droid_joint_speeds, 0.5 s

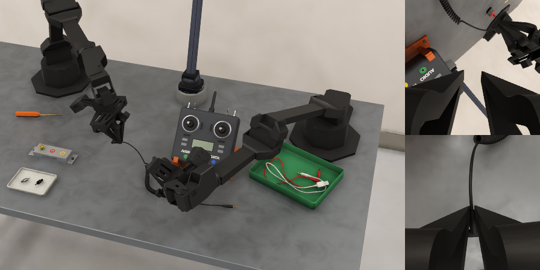R joints 49 27 76 6 67 135, 386 -67 99, 4 20 -98, 100 3 5, 4. L joints 23 69 21 73 117 -148, 463 112 129, -75 -62 -26, 25 -62 75, 17. Camera 1545 668 1233, -71 -29 -64, -36 93 -2

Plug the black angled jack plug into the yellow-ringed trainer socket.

[0.02, 0.01, -0.04, 0.21, -0.20, -0.69, 1.00, 0.00, 0.00, 0.00, 0.00, 0.00, 0.00, 0.74]
